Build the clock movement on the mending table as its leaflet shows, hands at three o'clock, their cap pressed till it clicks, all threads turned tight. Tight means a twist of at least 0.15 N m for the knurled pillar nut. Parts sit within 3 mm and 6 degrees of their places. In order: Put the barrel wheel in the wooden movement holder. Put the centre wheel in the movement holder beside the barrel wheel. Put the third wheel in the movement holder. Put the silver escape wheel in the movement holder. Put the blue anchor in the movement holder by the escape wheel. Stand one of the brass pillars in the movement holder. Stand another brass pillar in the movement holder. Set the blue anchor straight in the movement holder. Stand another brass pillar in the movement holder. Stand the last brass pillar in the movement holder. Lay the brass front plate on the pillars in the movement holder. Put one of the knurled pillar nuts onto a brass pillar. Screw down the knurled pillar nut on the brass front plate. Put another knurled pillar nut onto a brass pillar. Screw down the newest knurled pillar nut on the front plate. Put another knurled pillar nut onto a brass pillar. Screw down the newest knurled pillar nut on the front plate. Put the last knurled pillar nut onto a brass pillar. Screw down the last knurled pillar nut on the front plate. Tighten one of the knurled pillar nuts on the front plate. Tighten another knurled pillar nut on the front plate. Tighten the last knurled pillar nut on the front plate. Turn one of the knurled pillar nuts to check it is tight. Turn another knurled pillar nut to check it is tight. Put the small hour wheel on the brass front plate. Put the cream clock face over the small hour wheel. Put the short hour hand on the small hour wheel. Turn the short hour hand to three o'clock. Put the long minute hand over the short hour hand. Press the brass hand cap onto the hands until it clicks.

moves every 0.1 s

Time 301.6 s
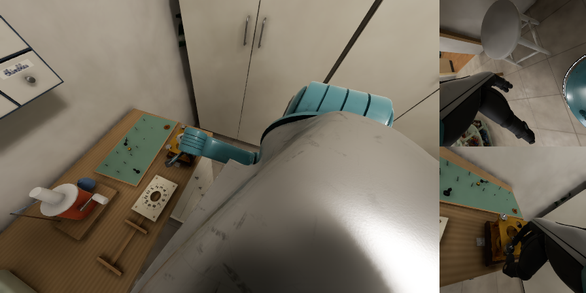C557 R466632328500600499453501588012t514527608i518564608m507545563e547608299 L451688172558577473581449529096t515512623i521394624m504394625e462596134

Rt501495499m500498507
Rt502497499i499505500m500498508
Rt502500499m500499507
R499496500m500500505
R498487500
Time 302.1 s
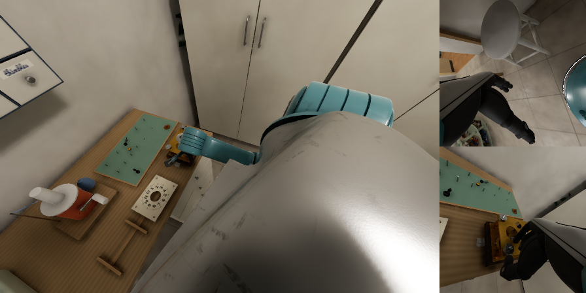C557 R466632328500600499453501588019t516523607i517570608m507543572e546608299 L451688172558577473581449529096t515512623i521394624m504394625e462596134

R497481500500497500500m500501502
R495484501500492500500
R493490502500487500500
R492495503500483500500
R491497503500481500500
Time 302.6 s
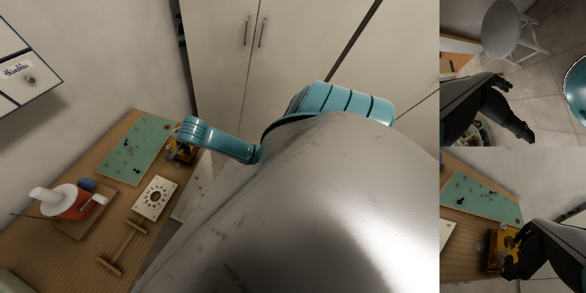C557 R463625329500600500436501577019t516523606i517570608m507544574e545607304 L451688172558577473581449529096t515512623i521394624m504394625e462596134

R491499503500481500500
R491499503500481500500
R491499504500481500500
R490499504500481501500
R491499503500481501500
